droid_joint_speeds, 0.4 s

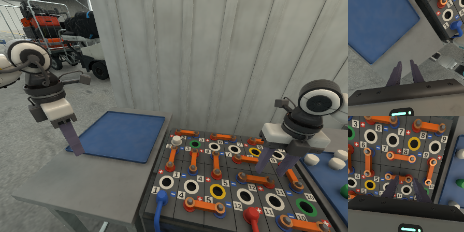R joints 72 73 -61 118 88 -101 61, 396 -347 80, 6 -2 -100, -31 -95 0, 50. L joints 98 43 -81 89 -84 104 -4, 500 241 151, 0 0 -100, -77 -64 0, 30. Torso joints 314. Base. Camera 158 -12 463, 83 -11 -54, -13 -99 0

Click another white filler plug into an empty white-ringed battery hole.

[-0.18, 0.87, 0.04, 0.22, 0.24, 0.30, -0.55, 0.61, 0.00, 0.00, 0.00, 0.00, 0.00, 0.00, 0.00, 0.77, 0.000, 0.000, 0.000, 0.000]
